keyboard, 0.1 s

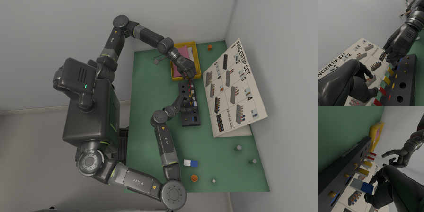R 76 743 369, 92 38 2, -2 0 100, 13, tips 14 27 124, 15 65 125, 7 45 63, -10 43 56, -22 42 51. L 63 717 510, 31 90 -32, -62 44 65, 14, tips 15 -26 124, 15 -68 126, 6 -43 74, -10 -40 66, -21 -39 60. Base. Camera 846, -13 89 45, 99 14 0

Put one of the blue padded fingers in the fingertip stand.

R> f2 s1 x13
